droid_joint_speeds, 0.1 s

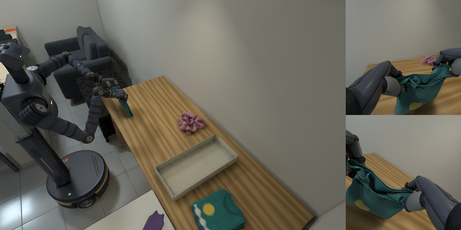R joints 32 6 -26 116 2 -89 26, 578 -68 993, 29 12 -95, 95 8 30, 1, tips 17 41 123, 23 57 125, 4 56 125, -13 50 122, -27 52 110. L joints 83 51 -100 119 11 -40 122, 567 68 995, 29 -62 -73, -95 -8 -31, 2, tips 13 -34 126, 21 -52 126, 1 -50 127, -13 -47 122, -28 -49 109. Torso joints 691. Base. Camera 398 -1229 1896, 33 64 -69, 89 -46 0

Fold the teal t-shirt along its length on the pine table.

[0.61, 0.07, -0.19, -0.47, 0.38, -0.41, 0.17, 1.00, 0.000, 0.000, 0.000, 0.000, 0.000, 0.000, 0.000, 0.000, 0.000, 0.000, 0.000, 0.000, 0.000, 0.000, 0.000, 0.52, -0.11, -0.24, -0.28, 1.08, 0.25, -0.38, 1.00, 0.000, 0.000, 0.000, 0.000, 0.000, 0.000, 0.000, 0.000, 0.000, 0.000, 0.000, 0.000, 0.000, 0.000, 0.000, -0.010, 0.000, 0.000, 0.00]
